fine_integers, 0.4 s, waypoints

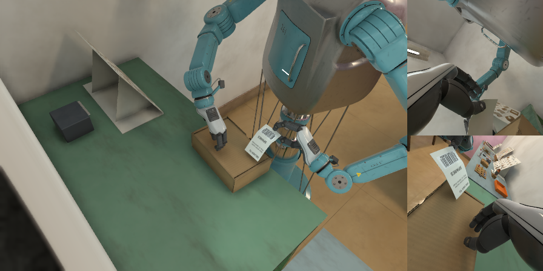R 406 152 101, -5 -1 -100, -16 99 0, 22, tips 15 29 124, 21 66 125, 4 66 125. L 226 226 176, 49 -80 -35, -13 33 -94, 17, tips 14 -30 124, 22 -62 126, 4 -61 125. Base. Camera 639 766 849, -19 -64 -74, -96 27 2
40598,15199,10132,2450,-30838,128,2230,1530,2864,12391,2120,6571,12481,443,6617,12482,22578,22574,17626,-5696,22608,-15463,1706,1423,-2952,12373,2163,-6169,12570,378,-6147,12526,0,0,0

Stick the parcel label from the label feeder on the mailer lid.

42270,10207,12800,2426,-30810,162,2544,1539,2682,12444,2118,6657,12526,444,6686,12509,29806,18400,18371,-5551,23515,-14372,1698,1442,-2951,12413,2155,-6197,12571,380,-6154,12523,-6,4,2
